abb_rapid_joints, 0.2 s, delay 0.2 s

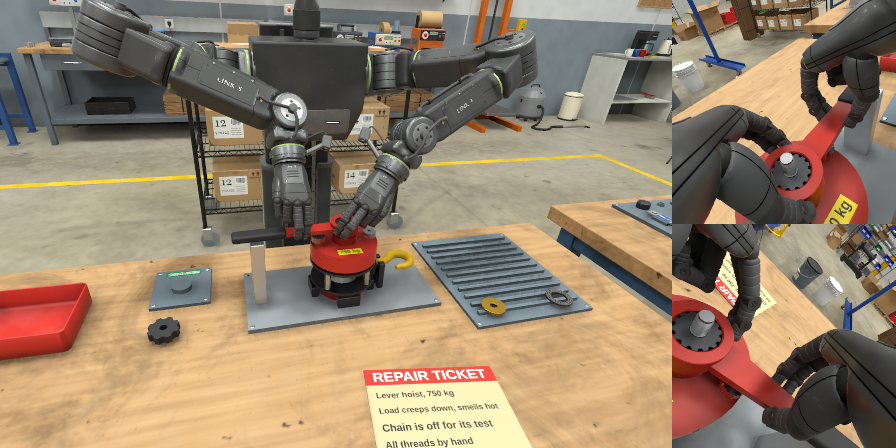R joints 112 34 -120 127 55 -70 104, 465 -86 156, 0 -1 -100, 100 -1 0, 17, tips 12 25 104, 20 54 105, 5 54 105, -8 35 48, -18 34 44. L joints 108 37 -122 116 71 -22 71, 464 1 158, -23 -40 -88, -87 50 0, 48, tips 13 -9 105, 20 -69 105, 6 -69 106, -8 -34 48, -18 -35 43. Torso joints 705. Base. Camera 1068 -187 508, -84 24 -49, 25 97 4
T_ROB_R: MoveAbsJ [112.2,33.9,-120.1,127.5,54.8,-70.2,103.6], vmax, fine, tool0;
T_ROB_R: g_MoveTo 17.0;
T_ROB_R: Set_thumb [11.8,24.5,104.5];
T_ROB_R: Set_index [19.7,54.1,105.3];
T_ROB_R: Set_middle [5.0,54.1,105.1];
T_ROB_R: Set_ring [-8.1,34.5,47.7];
T_ROB_R: Set_little [-18.1,34.3,43.6];
T_ROB_L: MoveAbsJ [108.1,37.2,-122.2,116.0,71.2,-22.2,71.3], vmax, fine, tool0;
T_ROB_L: g_MoveTo 47.7;
T_ROB_L: Set_thumb [12.9,-8.6,104.5];
T_ROB_L: Set_index [19.8,-69.0,105.5];
T_ROB_L: Set_middle [5.7,-68.8,105.6];
T_ROB_L: Set_ring [-7.8,-34.4,47.7];
T_ROB_L: Set_little [-18.0,-34.7,43.0];
Set_torso [704.9];
Set_base [0.0,0.0,0.0];

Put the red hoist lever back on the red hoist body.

T_ROB_R: MoveAbsJ [111.8,33.8,-120.2,127.5,54.4,-70.3,103.9], vmax, fine, tool0;
T_ROB_R: g_MoveTo 2.0;
T_ROB_R: Set_thumb [13.8,35.5,101.5];
T_ROB_R: Set_index [18.7,48.1,103.3];
T_ROB_R: Set_middle [5.0,49.1,103.1];
T_ROB_R: Set_ring [-8.2,34.2,48.2];
T_ROB_R: Set_little [-17.8,34.3,43.6];
T_ROB_L: MoveAbsJ [107.9,37.0,-122.7,116.0,70.1,-21.8,72.2], vmax, fine, tool0;
T_ROB_L: g_MoveTo 32.9;
T_ROB_L: Set_thumb [13.6,-19.7,103.5];
T_ROB_L: Set_index [19.6,-63.1,105.5];
T_ROB_L: Set_middle [4.9,-62.8,104.4];
T_ROB_L: Set_ring [-8.8,-35.4,46.7];
T_ROB_L: Set_little [-17.8,-34.7,42.8];
Set_base [0.1,0.0,0.0];
